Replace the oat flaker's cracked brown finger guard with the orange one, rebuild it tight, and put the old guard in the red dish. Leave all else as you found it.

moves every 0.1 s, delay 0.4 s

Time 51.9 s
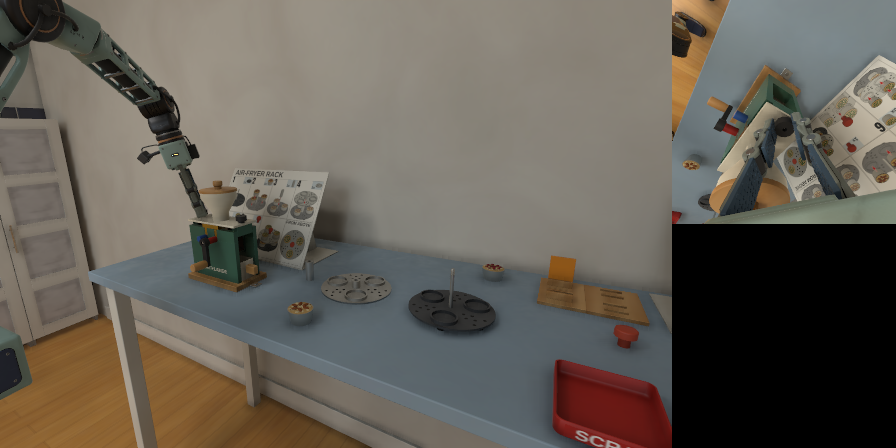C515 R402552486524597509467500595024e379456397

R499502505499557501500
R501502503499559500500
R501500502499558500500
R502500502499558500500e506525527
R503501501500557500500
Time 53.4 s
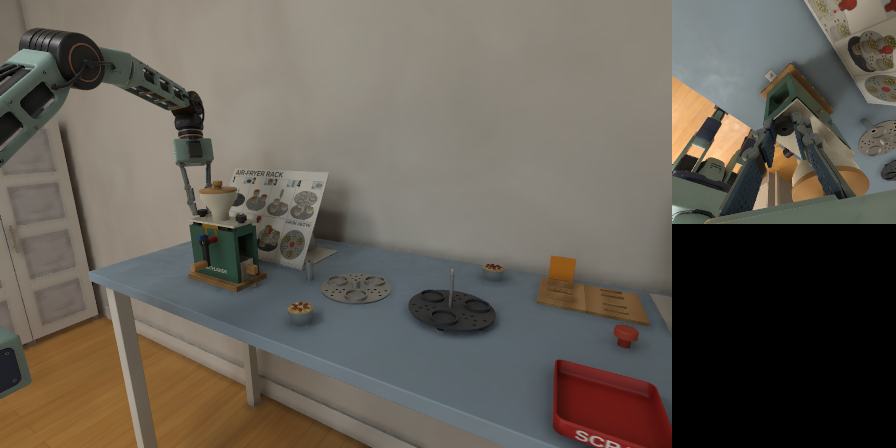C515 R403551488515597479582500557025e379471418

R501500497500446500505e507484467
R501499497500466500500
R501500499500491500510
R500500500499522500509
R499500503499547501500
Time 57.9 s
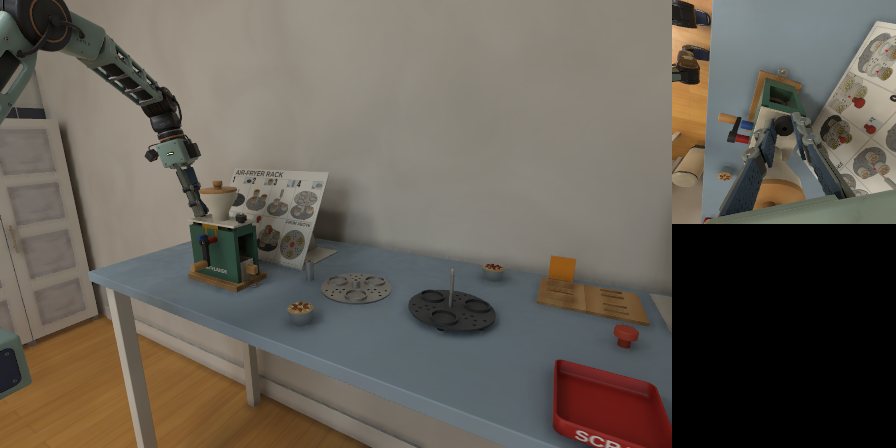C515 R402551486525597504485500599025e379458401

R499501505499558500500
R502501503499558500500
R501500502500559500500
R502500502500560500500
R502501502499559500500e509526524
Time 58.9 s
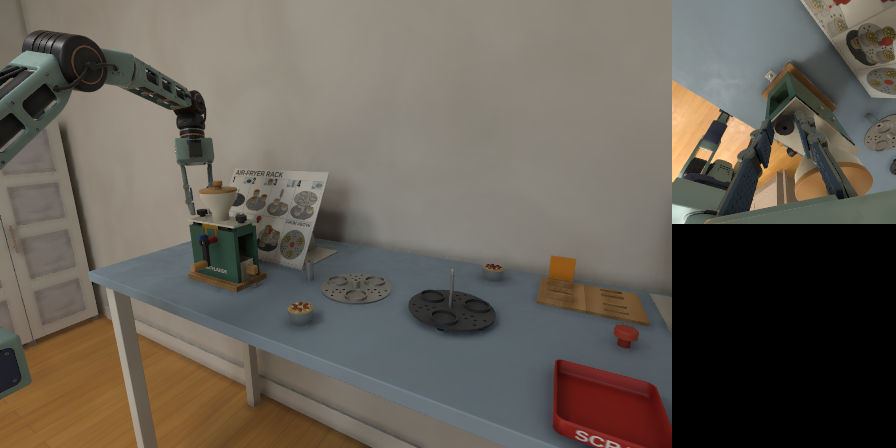C515 R403551488508597475594501533034e380472418

hold
hold
R499500500501476500486
R497501500501451499500
R496500499501443499500
R498499498500442500500e497477474
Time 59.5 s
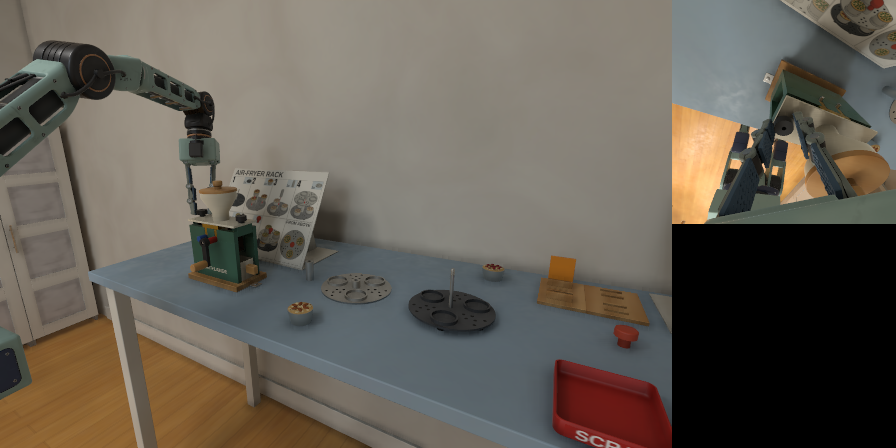C515 R404551488503597474599500513031e381475421

R498499498500441500500
R499499497500441500500
R499499497500442500490
R500499497500446500505e506484468
R500499498499467500500
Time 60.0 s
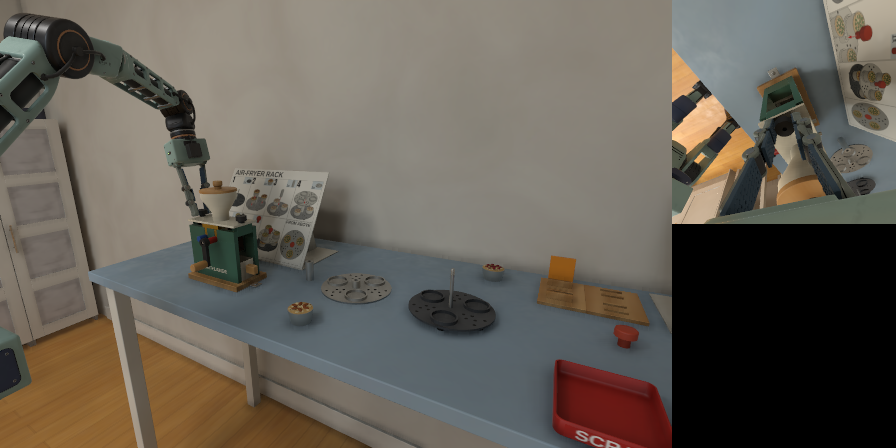C515 R403551487521597485560499580025e378465412

R499499499499491500510
R499499501499523500509
R500500503500547500500
R501501504499558501500
R501501503499558501500
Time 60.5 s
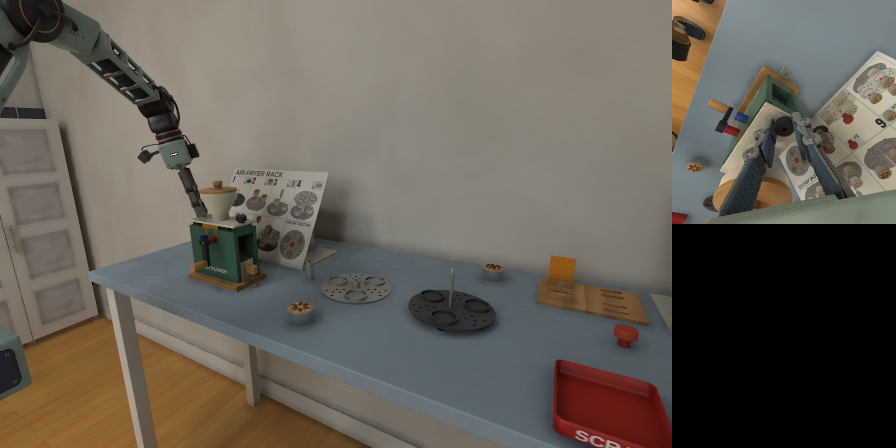C515 R402551486525597509468499595025e380456396

R502501502500558500500e504524531
R502501502500558499500
R503501502499559500500
R503500502500555500494
R502500501500534500500
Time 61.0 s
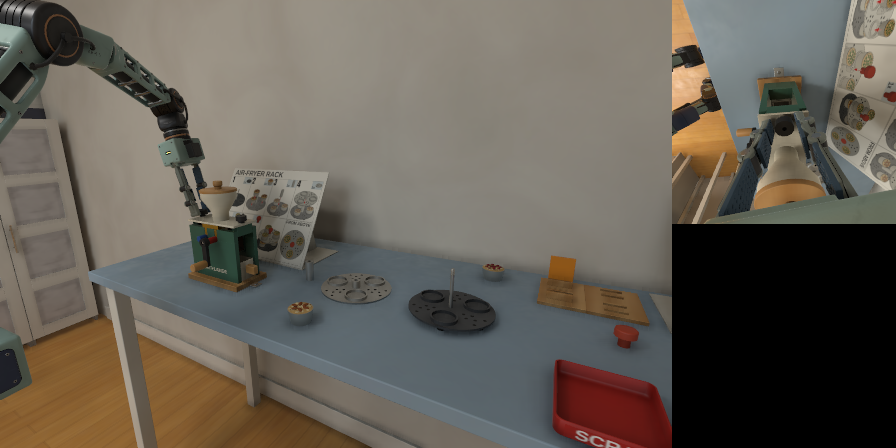C515 R402551487522597489545500589034e378464410

R500500499500508500484
R499500499500478500500
R498500498500453500500e495483485
R498500498500443499500
R498500497500441500500
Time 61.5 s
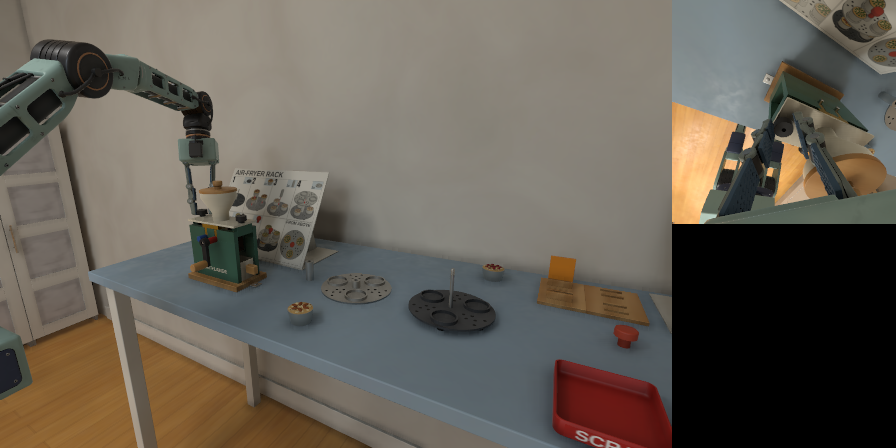C515 R403551488504597475599500514028e380475421

R499500497500442500500
R499500497500441500490e502477467
R500499496500441500500
R501499497500446500505
R501499498500467500500
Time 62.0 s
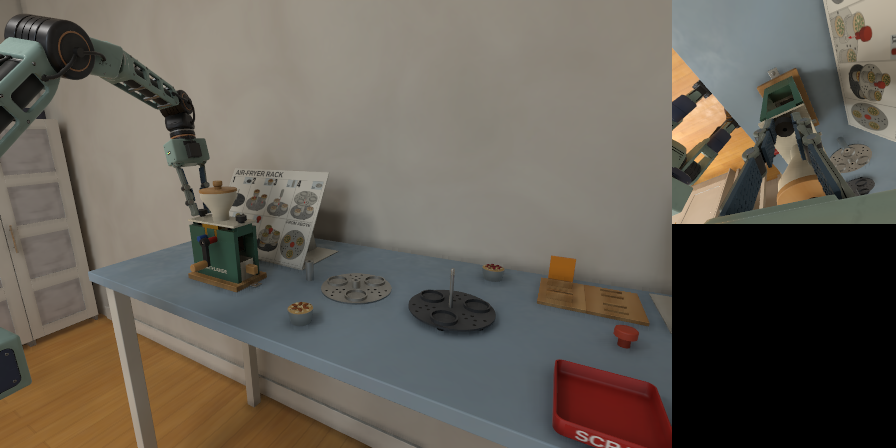C515 R402551487521597485560499580025e378466412

R500499499499493500510
R500499501499523500509
R500500503500547500500
R500501504500558500500e500521534
R501501503499558501500
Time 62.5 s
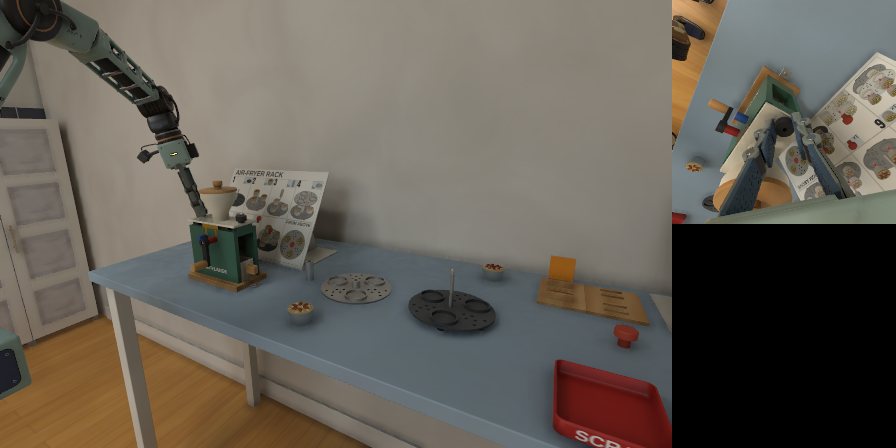C515 R402551486524597509468499595025e379456396

R502501502499559501500
R502501503500558500500
R502500502500559500500
R503500501500555500494
R502500501500534500500
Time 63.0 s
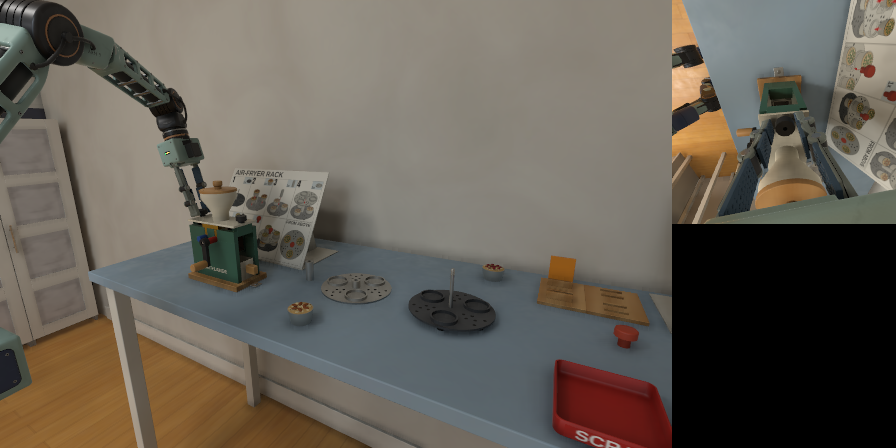C515 R402551487523597489546500589034e378464410

R500500500500508500487
R499500499500477499500e499493494
R498501499500453499500
R498500498500443500500
R498500498500442500500
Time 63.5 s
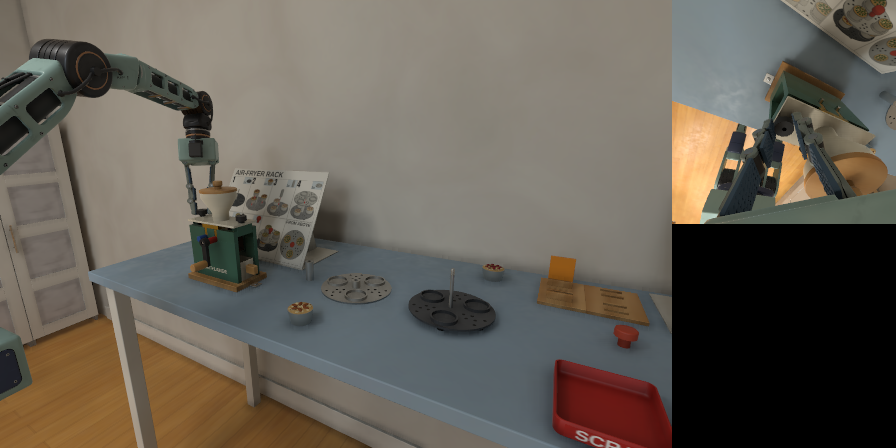C515 R403551488503597475599500514028e380474421

R498500497500443500500
R499500497499442500500e503478468
R500500497499443500490
R500500497499447500505
R500500498499467500500
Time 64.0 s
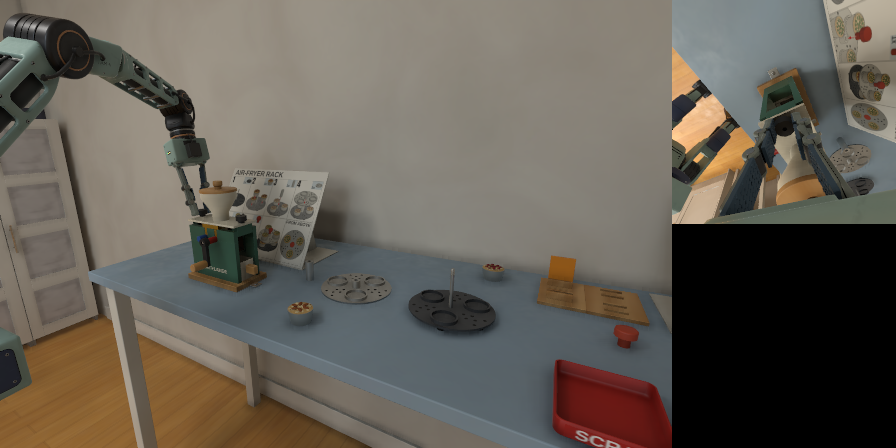C515 R402551487522597486559499581025e377465412

R500500499499492500510
R500500501499522500509
R500500502499547501500
R500500503499557501500e500521534
R501500503499560500500
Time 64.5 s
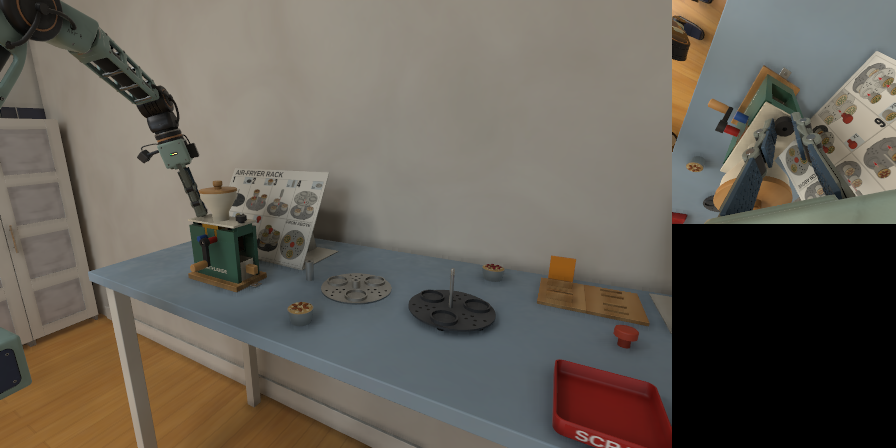C515 R402551486525596510468499595024e379456396

R502501503499558500500
R502501503500558500500
R503501502500558500500
R503500501500555500494e510520517
R502500501500535500500
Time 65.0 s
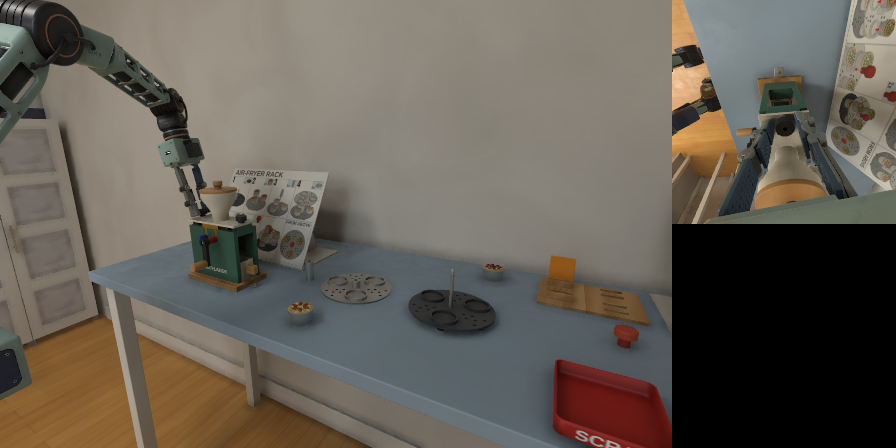C515 R402551487523597489545500589034e378464410

R501500500500509500484
R498500499500477500500
R498500499500453499500
R498500498501442499500
R498500497500442500500e497475473
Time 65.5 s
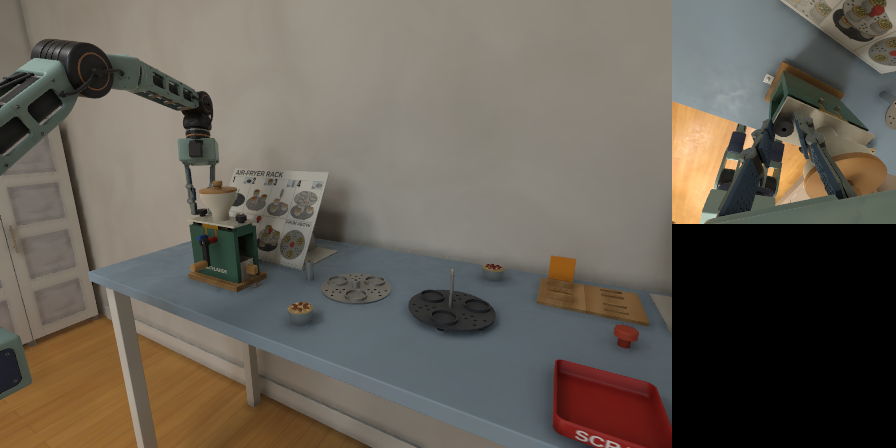C515 R404551488503597475599500514028e381475421

R499500497500442500490
R499499497500441500500
R500499497499443500500
R500499497500447499505
R500499498500466499500
